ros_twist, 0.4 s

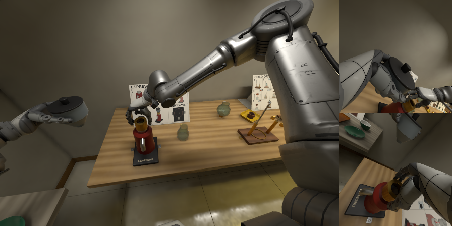R 563 33 220, 0 -1 -100, 35 94 -1, 71, tips 12 8 134, 26 94 135, 7 95 135, -11 43 71. L 563 281 338, 15 -98 -15, -99 -15 0, 98, tips 9 6 133, 26 -109 135, 7 -107 135, -11 -107 132. Base. Head -13 39. Camera 138 -16 609, 76 -17 -63, -22 -98 0

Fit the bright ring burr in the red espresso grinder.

right_twist: {linear: {x: 0.002, y: -0.001, z: 0.000}, angular: {x: 0.01, y: 0.00, z: 1.24}}
right_gripper: {position: 0.071}
right_thumb: {thumb_x: 0.000, thumb_y: 0.000, thumb_z: 0.000}
right_index: {index_x: 0.000, index_y: 0.000, index_z: 0.000}
right_middle: {middle_x: 0.000, middle_y: 0.000, middle_z: 0.000}
right_ring: {ring_x: 0.000, ring_y: 0.000, ring_z: 0.000}
left_twist: {linear: {x: 0.001, y: -0.002, z: 0.000}, angular: {x: 0.00, y: 0.00, z: 0.00}}
left_gripper: {position: 0.083}
left_thumb: {thumb_x: 0.000, thumb_y: 0.000, thumb_z: 0.000}
left_index: {index_x: 0.000, index_y: 0.000, index_z: 0.000}
left_middle: {middle_x: 0.000, middle_y: 0.000, middle_z: 0.000}
left_ring: {ring_x: 0.000, ring_y: 0.000, ring_z: 0.000}
cmd_vel: {linear: {x: 0.000, y: 0.000}, angular: {z: 0.000}}
head: {pan: 0.00, tilt: 0.00}
